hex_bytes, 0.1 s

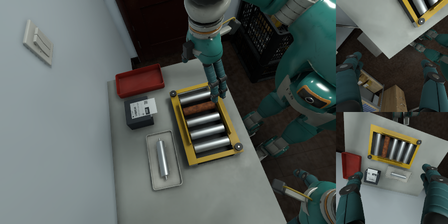R 38 382 271, 0 100 0, 52 0 -85, 126, tips 0 -75 146, 12 74 147, -12 74 147. L 212 461 -30, 0 100 -1, 51 1 86, 126, tips 0 75 145, 12 -74 147, -12 -74 147. Base. Camera 1547, -12 90 41, 99 13 0

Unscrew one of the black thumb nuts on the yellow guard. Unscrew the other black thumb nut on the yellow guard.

8008008008008008000008008008008008008008008008008017FD807801803825000800800800800800800800800800800800800
